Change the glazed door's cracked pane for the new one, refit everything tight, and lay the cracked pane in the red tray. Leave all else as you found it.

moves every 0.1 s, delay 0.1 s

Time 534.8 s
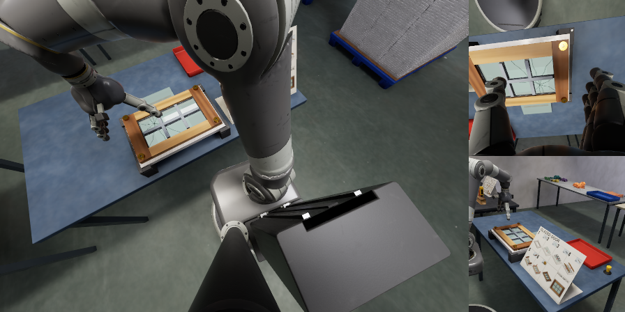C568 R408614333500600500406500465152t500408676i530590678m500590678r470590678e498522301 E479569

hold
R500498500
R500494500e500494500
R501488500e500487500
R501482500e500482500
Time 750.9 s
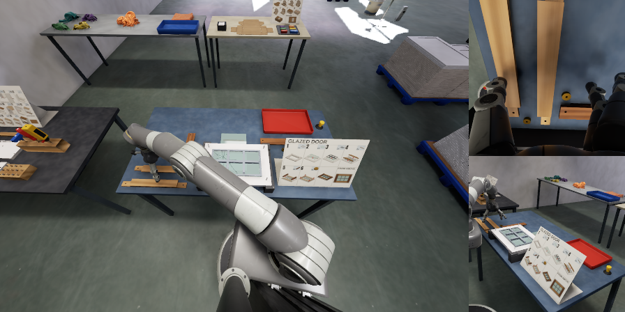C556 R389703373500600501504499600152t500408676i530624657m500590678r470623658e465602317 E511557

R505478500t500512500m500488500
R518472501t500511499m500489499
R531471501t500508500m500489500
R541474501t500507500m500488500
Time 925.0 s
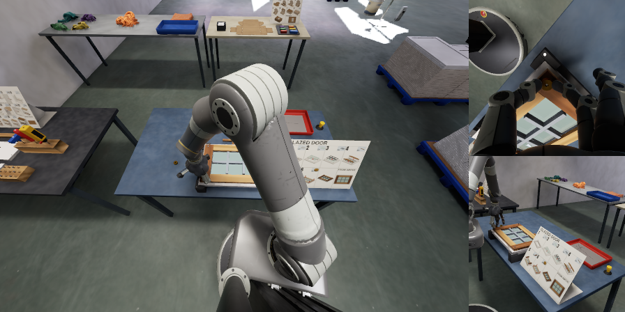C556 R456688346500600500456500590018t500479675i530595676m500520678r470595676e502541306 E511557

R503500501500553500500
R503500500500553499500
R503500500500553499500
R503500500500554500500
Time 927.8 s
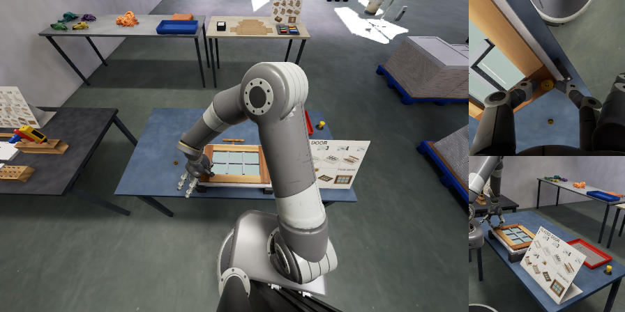C556 R456688346500600500448500415031t500472676i530625657m500526678r470624657e518545321 E511557

R500500500500447500500
R500500500500447500500t500505500m500495500
R500500500500449500500
R500501500500458500500m500495500
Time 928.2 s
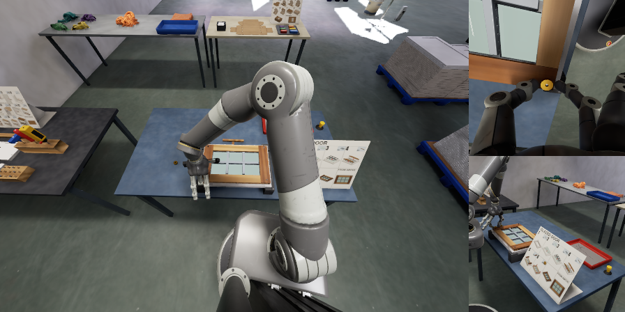C556 R456688346500600500527500404025t500475676i530625657m500523678r470624657e523549326 E511557

R500500500500478500500t500505500m500495500
Rt500505500m500499500
Rt500502499m500496498
Rt500507497i500497503m500486495r500495504
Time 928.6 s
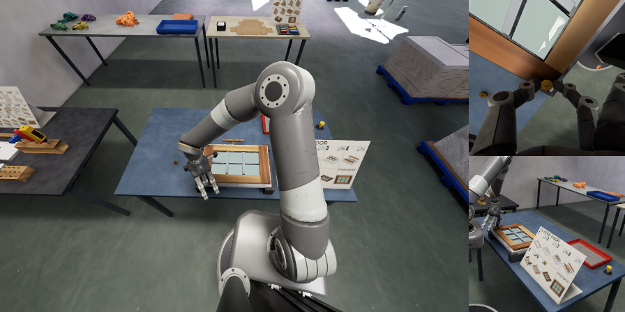C556 R456688346500600500545500411021t500477676i530625657m500522678r470624657e524550327 E511557

Rt500513495i500493506m500477491r500493506
R500500500500502500500t500515494i500491508m500475490r500493506
R500500500500518500500t500516494i500492506r500492506
R500500500500538500500i500492506m500476490r500492506
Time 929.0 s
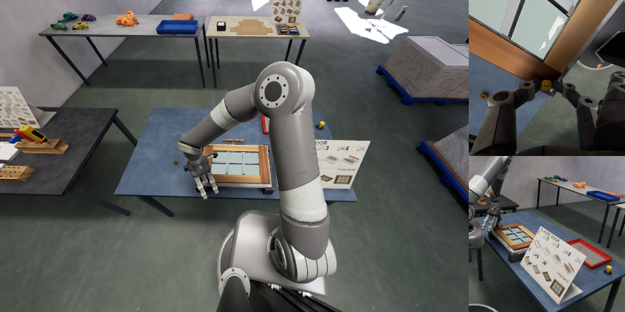C556 R456688346500600500534500406018t500478675i530616664m500519678r470617664e524549327 E511557

R500500500500549500500i500493505r500492506
R500500500500553500500i500497502r500492505
R500500501500554500500r500492505
R500500501500553500500r500493504e485492485
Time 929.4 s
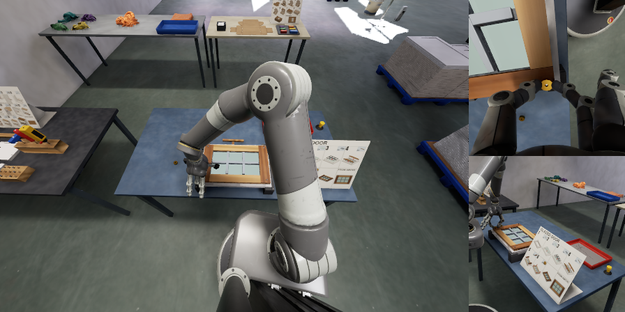C556 R456688346500600500456500410018t500478675i530606672m500519678r470606671e519546322 E511557

R500500501500553500500r500493504
R500500501500553500500
R501500501500553500500r500495502
R501500501500553499500
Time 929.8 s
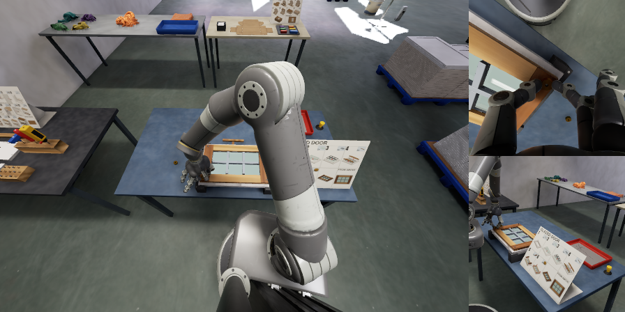C556 R456688346500600500404500472018t500479675i530605672m500520678r470600674e512543316 E511557

R501500501500553499500m500475489r500497501
R501500501501553500500r500496501
R502500501501554500500
R502500501500554500500
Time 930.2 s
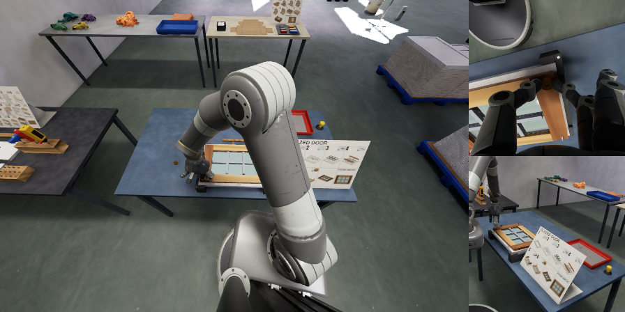C556 R456688346500600500415500552017t500479675i530605672m500520678r470594676e506541310 E511557

R502500501500553500500
R502500501500553500500
R502501500500553500500
R503501500500553499500
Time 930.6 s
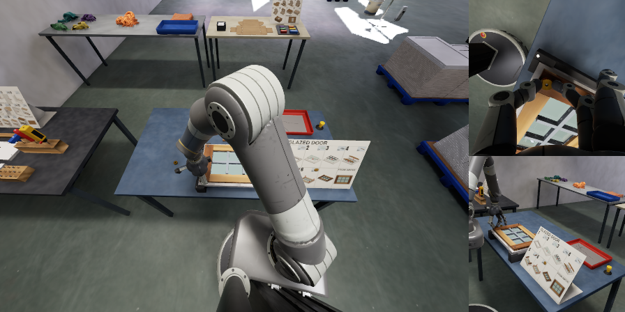C556 R456688346500600500482500598017t500479675i530605672m500519678r470594676e500541304 E511557

R503500500500553499500
R503501500500553500500
R503501499500553500500
R502501499500553499500t500513495m500478491
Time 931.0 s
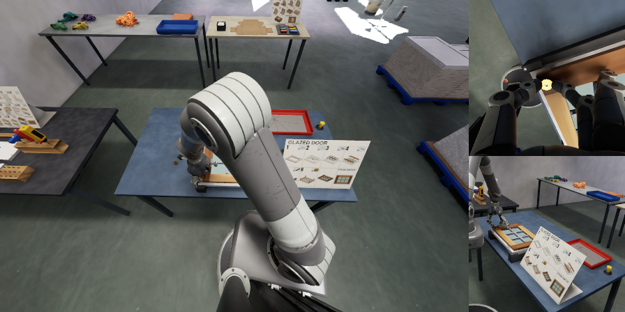C556 R456688346499600500560500580017t500479675i530605672m500519678r470594676e494541298 E511557

R502501499500554499500t500506498i500501499m500490497
R502501499500552500500t500499500i500501500m500501500
R502501499500520500500t500498500m500502500
R501501499500476499500t500498500i500502499m500503500
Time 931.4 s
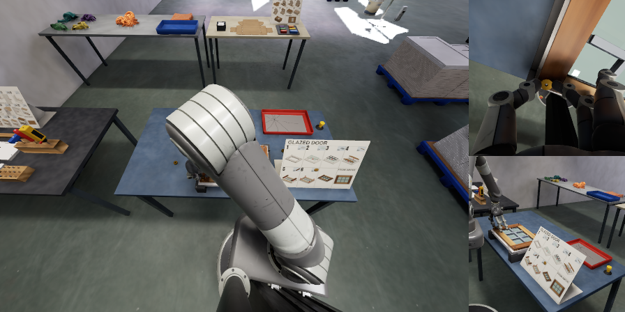C556 R456688346500600500596500529021t500477676i530604673m500521678r470594676e489542294 E511557

R501500500500451499500t500497500m500504500
R501500500500446500500t500496500i500507495m500505500r500511495
R501500500500446500500t500496500i500511492r500520489
R500500500500446500500t500498500i500514490r500517490
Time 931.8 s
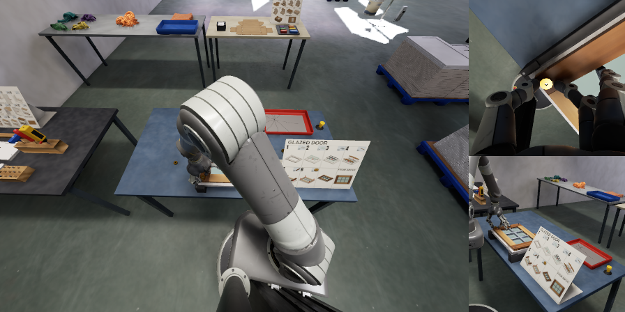C556 R456688346501600500546499589030t500472676i530610668m500525678r470604672e495541299 E511557

R499500500500447500500i500511491r500518488
R500500500499447500500i500508493r500513491
R501499500499447500500r500510493
R501499500499447500500i500506494
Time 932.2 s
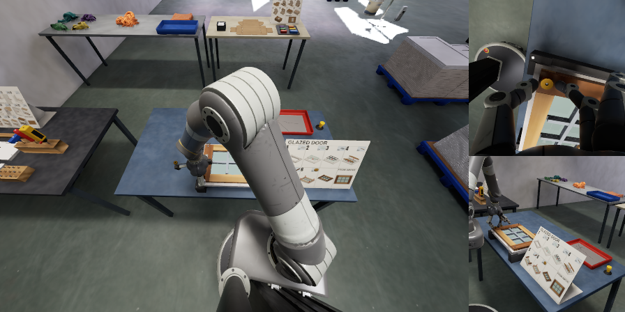C556 R456688346500600500465500594031t500472676i530619662m500526678r470623659e501541305 E511557

R500500500500447500500i500503497r500502498
R500500500500448500500i500503497
R500500500499448500500i500506495
R500500500499447500500r500503497
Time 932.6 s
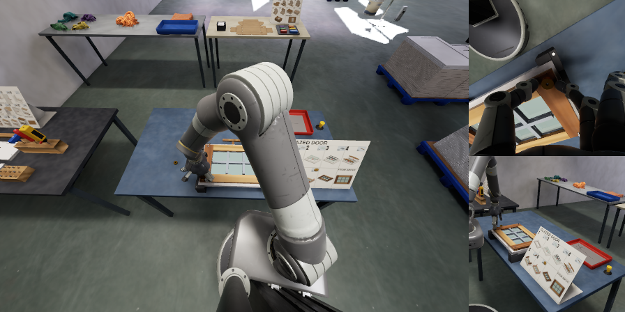C556 R456688346500600500407500537031t500472676i530618663m500526678r470622659e508542311 E511557

R500500500500447500500i500508493
R500500500500447500500i500503497
R500500500500447500500
R500500500500447500500
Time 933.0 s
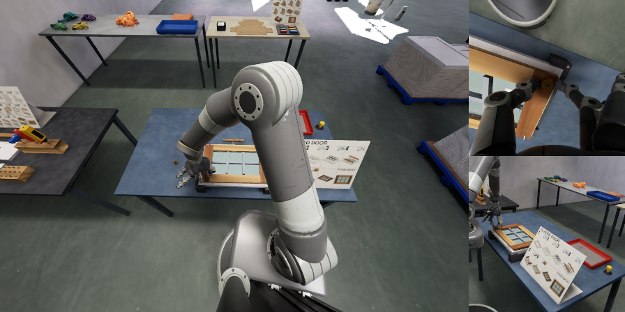C556 R456688346500600500410500456031t500472676i530624657m500526678r470622659e514544317 E511557

R501500500500448500500
R500500500499448500500t500502500m500498500r500502498
R500500500500447500500t500505500m500495500
R500500500500447500500m500495500
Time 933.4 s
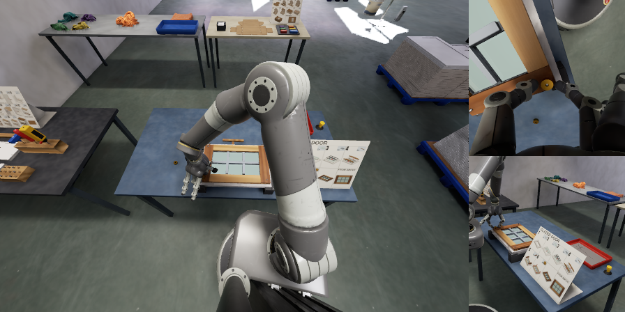C556 R456688346500600500472500404028t500473676i530624657m500525678r470622660e520547323 E511557

R500500500500464500500t500505500m500495500r500503497
R500500500500486500500t500505500m500495500
Rt500505500m500499500
Rt500504498i500499501m500493497r500503497
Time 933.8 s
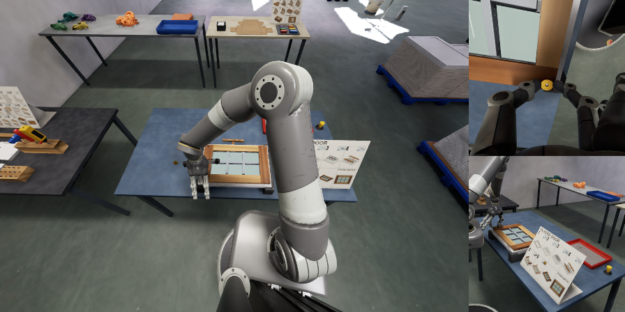C556 R456688346500600500506500400021t500477676i530624657m500522679r470621660e522548325 E511557

Rt500510496i500493506m500484493r500499500
R500501500500517500500t500515493m500475489r500496503
R500500500500539500500t500515494i500492506r500494505
R500500500500551500500t500515494i500492506m500476490r500495504
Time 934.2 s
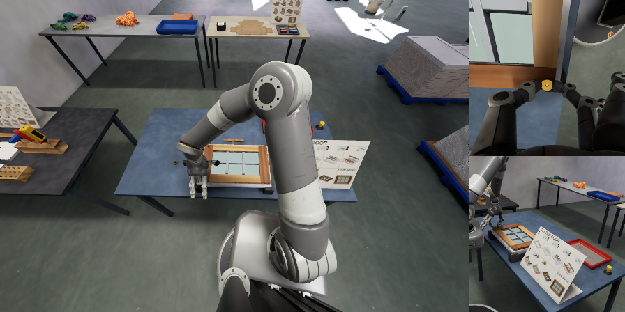C556 R456688346500600500476500403018t500479675i530618663m500520677r470613666e520547323 E511557

R500500500500554500500i500492506r500496503
R500500500500554500500i500492505
R500500501500553500500i500492505r500497502
R500500501500553500500i500492505
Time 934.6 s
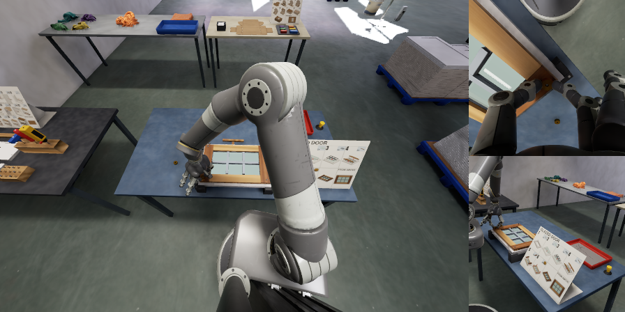C556 R456688346500600500412500453018t500479675i530608670m500520677r470609669e514544318 E511557

R501500501501553500500i500492505
R501500501501553500500i500492504r500499500
R501500501500553500500
R501500501500553500500i500496502r500497502e485496486
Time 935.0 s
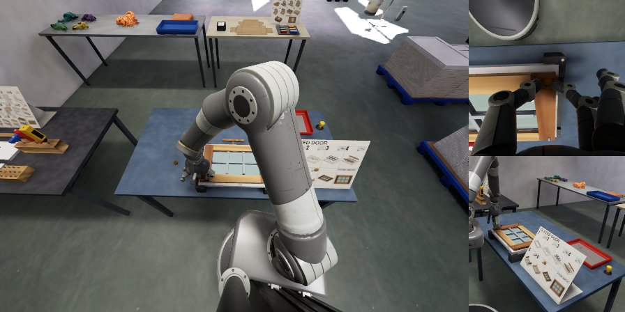C556 R456688346500600500406500534018t500479675i530598675m500520677r470607670e508542312 E511557

R502500501500553500500i500496502r500494503
R502500501500553500500
R502500501500554500500
R502501501500554500500i500499500r500496502
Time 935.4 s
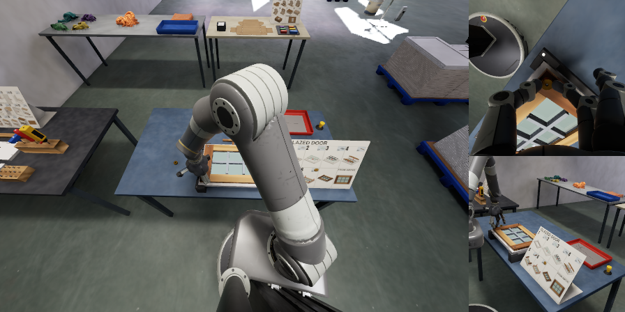C556 R456688346500600500461500592018t500479675i530595676m500520677r470601674e502541306 E511557

R502501501501553499500r500495502
R503501500500553499500
R503502499500554500500t500512495m500480492r500497501
R502504498500554500500t500506498i500503499m500489496r500501500
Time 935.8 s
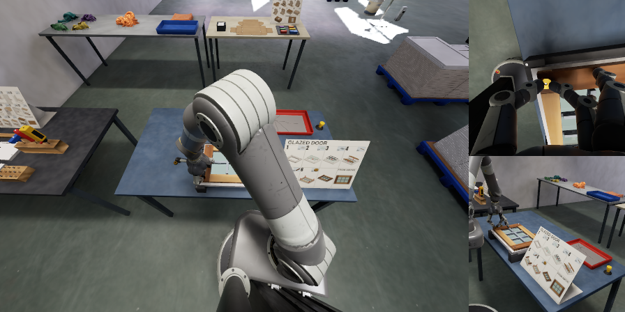C556 R456687347499600500542500591003t500486672i530594676m500512675r470596676e496541300 E511557

R502505497500553499500t500504499i500504498m500489496r500503499
R501505498500553499500t500505499i500504498m500487495
R500506498499553499500t500506498m500485494
R500506498500538500500
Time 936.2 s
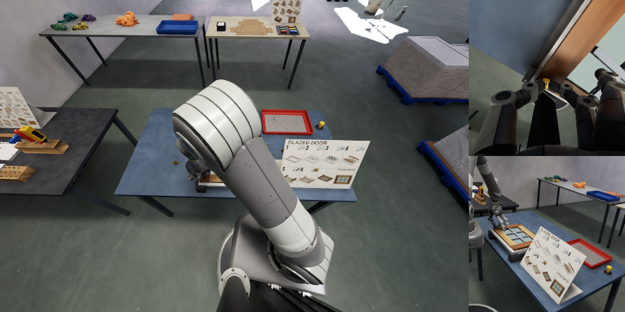C556 R456687347500600500595500530003t500486672i530598674m500513675r470599675e490542294 E511557

R500506498500515500500t500507498i500499501m500484493r500499500
hold
Rt500508497i500497502m500483492r500497501
R500500500500500500500
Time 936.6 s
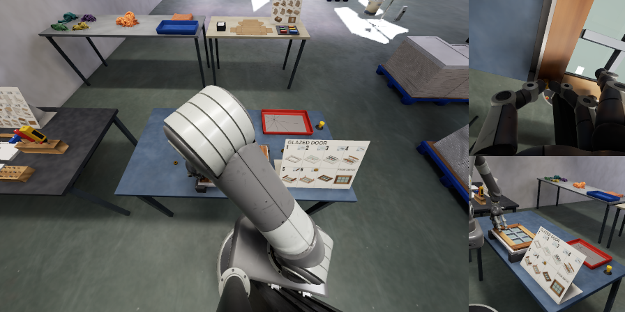C556 R456687347499600501598501517004t500486673i530597675m500513675r470597675e489542293 E511557

hold
R499501500
hold
hold
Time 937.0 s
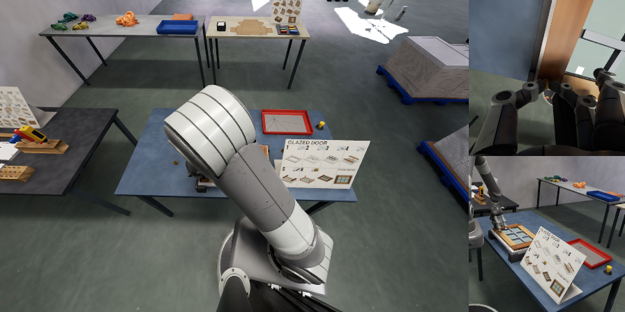C556 R457687347499600501599501517004t500486673i530596676m500513676r470596676e489541292 E511557

R500500500
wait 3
R500503499t500506497i500501499m500484493r500501500
R499505498500501499500t500498500i500511494m500495497r500511495
R499506498t500487502i500517490m500510501r500520488
R499504498499500499500t500482503i500521487m500517502r500520487
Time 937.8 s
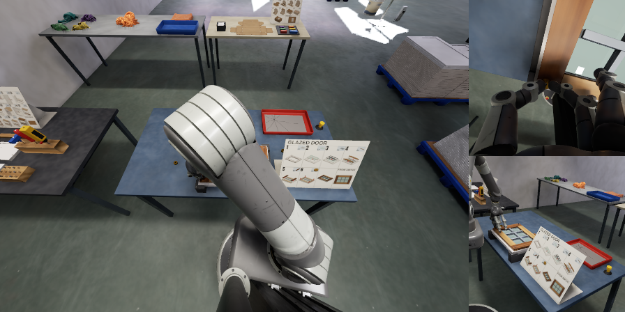C556 R456687347500600501599500517005t500485672i530601673m500513675r470602673e488542292 E511557

R500494498t500479504i500518488m500519503r500516489
R501480499t500479504i500513490m500512502r500512490
R506463504t500492501i500507494m500504501r500507494
R514457510t500499500
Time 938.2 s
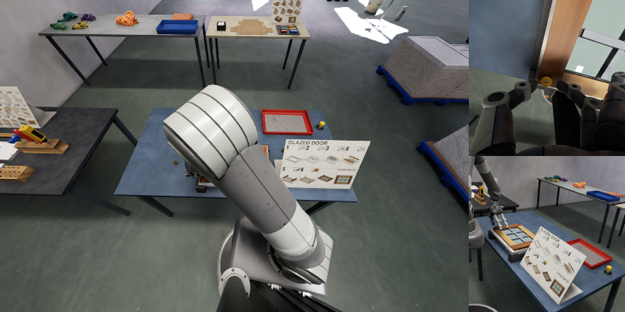C556 R457681346500600500599500517042t500465676i530622659m500531678r470622659e493537289 E511557

R527473523500499500500t500503500
R541493536
R548503541
R548503541
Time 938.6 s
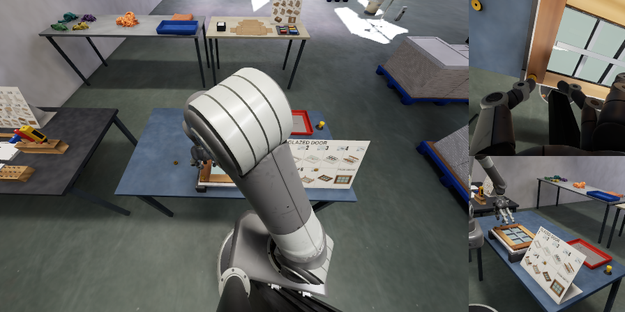C556 R471672358500600500598500518041t500467676i530624657m500531678r470624657e501535294 E511557

R548503539
R548503538
R549503537
R551503535
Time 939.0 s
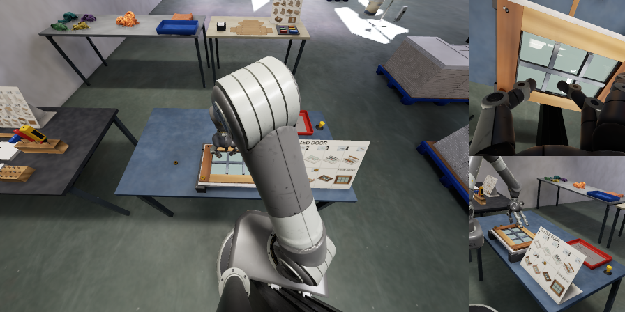C556 R493673375500600500598500518040t500467676i530624657m500531678r470624657e508538305 E511557

R553503532500499500500
R555503530
R556503527
R557503524
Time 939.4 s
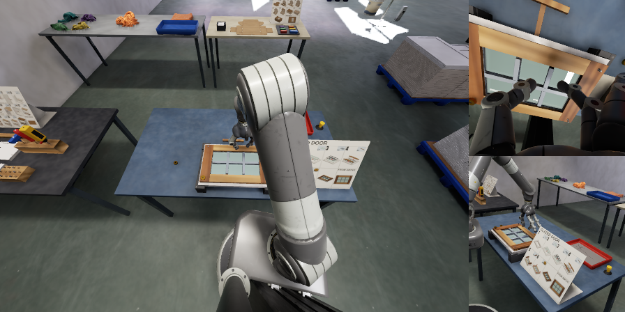C556 R517674389500600499598501519040t500467676i530624657m500531678r470624657e517542316 E511557

R557502521501500499500
R559502519
R560503516
R560503514
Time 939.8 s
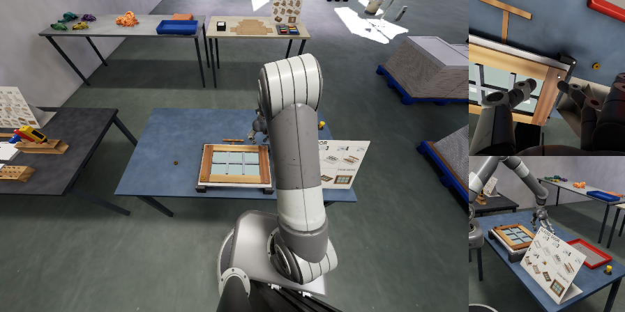C556 R543676398500600500598500519040t500467676i530624657m500531678r470624657e528545324 E511557

R560502513
R560504513
R558510512501499500500
R552519511
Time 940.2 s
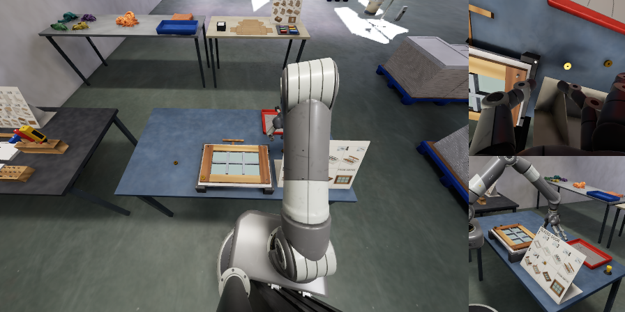C556 R570678403500600500598500519040t500467676i530624657m500531678r470624657e541551331 E511557

R534536507
R514549503
R502544501
R499530500
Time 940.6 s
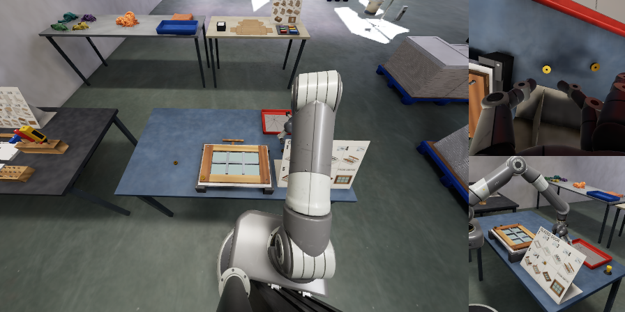C556 R583694405500600499598500520040t500467676i530624657m500531678r470624657e548563339 E511557

R499515499
R499504500
hold
hold
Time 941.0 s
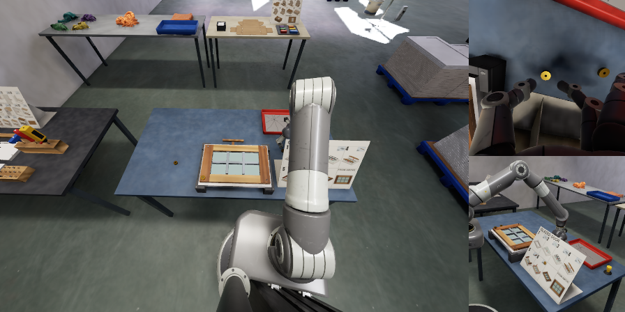C556 R583700406500600500598500520040t500467676i530624657m500531678r470624657e548565341 E511557

R500509499
R500518498
R500523498499499500500
R500523499t500504500m500496500
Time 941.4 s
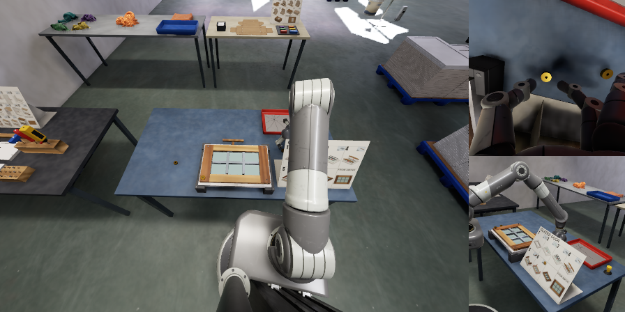C556 R583705405500600500598500520040t500467676i530624657m500531678r470624657e549569343 E511557

R499519499t500505500m500495500
R499513500t500505500m500495500
R500506500t500505500m500495500
Rt500505500m500495500
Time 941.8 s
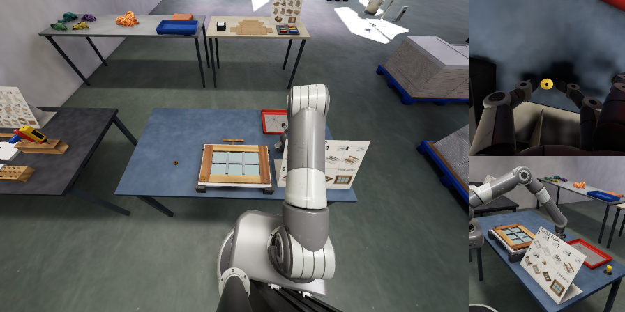C556 R583713405500600499598500521031t500472676i530624657m500526678r470624657e550573345 E511557

R500501500t500505500m500495500
Rt500505500m500495500
Rt500505500m500495500
Rt500501500m500499500
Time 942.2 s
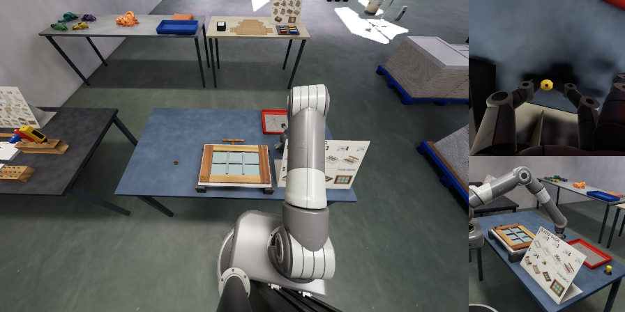C556 R583713405500600500598500521022t500476676i530624657m500521679r470624657e550573345 E511557

Rt500504499i500499501m500494498r500498502
Rt500507497i500495504m500488495r500493506
Rt500509496i500491507m500485494
Ri500492507r500492506
R501499500t500510497i500492506r500492506
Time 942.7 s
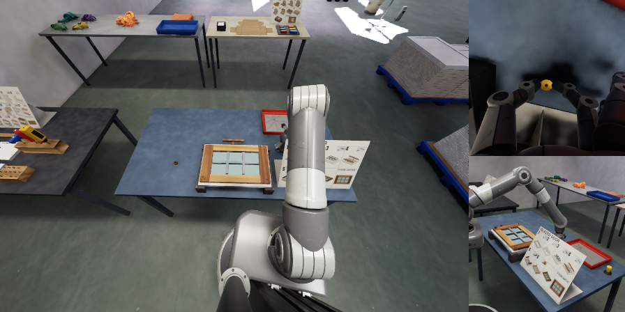C556 R582713405500600500598500521019t500477675i530618663m500519677r470618662e550573345 E511557

R501489500i500492506r500492506
R499476500i500492505r500492505
R495462499500498500500i500492505r500492505
R492456497500493500500i500493504r500492505
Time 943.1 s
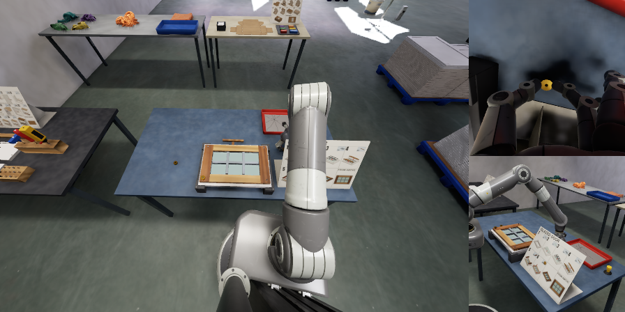C556 R582705405500600500598500521019t500477676i530608669m500519677r470609669e548566341 E511557

R491468497500481500500i500493504r500492505
R491484497499469500500i500494503r500492504
R489490497499464500500i500495503r500495502
R486489497500463500500i500496502r500497501
